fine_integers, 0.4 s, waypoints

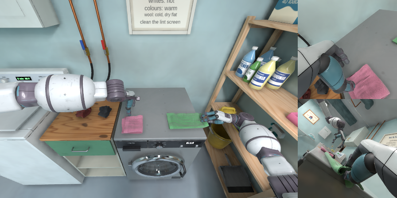R 690 -386 875, 24 78 -58, 0 60 80, 0, tips 19 43 154, 30 63 155, 5 63 155. L 683 115 997, 0 0 -100, -100 9 0, 60, tips 21 -18 153, 30 -98 154, 6 -98 155. Base. Head 0 40. Camera 160 0 1517, 76 0 -64, 0 -100 0
69010,-38635,87475,1669,26082,13091,0,1949,4341,15390,3040,6309,15508,545,6348,15519,68268,11468,99722,-21218,23158,-42,5986,2098,-1801,15278,3023,-9829,15450,564,-9825,15451,0,0,0,-1,7002

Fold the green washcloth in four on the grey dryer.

69008,-38574,88132,1614,26291,12631,0,2463,7440,14240,2833,4305,14600,656,5311,14999,68269,11467,99725,-21217,23158,-42,6019,2105,-1778,15278,3020,-9850,15452,568,-9831,15447,-3,-2,0,-4,7002
